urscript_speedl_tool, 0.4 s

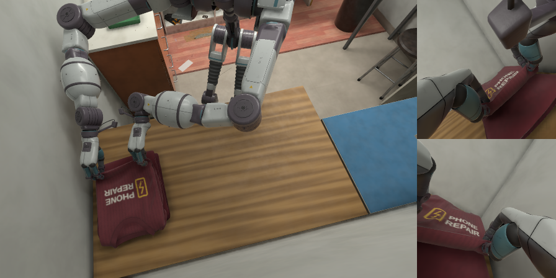R -519 902 239, 0 89 -45, -3 -45 -89, 0, tips 21 50 152, 28 71 154, 6 70 153. L -342 902 301, 1 89 -45, 0 45 89, 1, tips 16 -49 152, 25 -70 154, 6 -71 155. Base. Camera 1801, -4 92 40, 100 5 0

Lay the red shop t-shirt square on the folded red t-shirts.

speedl(in_tool([-0.016, -0.065, 0.017, -0.08, 0.00, 0.00]), a=5) # right
rq_move(255) # right
set_thumb([0.000, 0.000, 0.000]) # right
set_index([0.000, 0.000, 0.000]) # right
set_middle([0.000, 0.000, 0.000]) # right
speedl(in_tool([0.013, 0.063, 0.017, 0.08, -0.01, 0.00]), a=5) # left
rq_move(254) # left
set_thumb([0.000, 0.000, 0.000]) # left
set_index([0.000, 0.000, 0.000]) # left
set_middle([0.000, 0.000, 0.000]) # left
set_base([0.000, 0.000, 0.000])
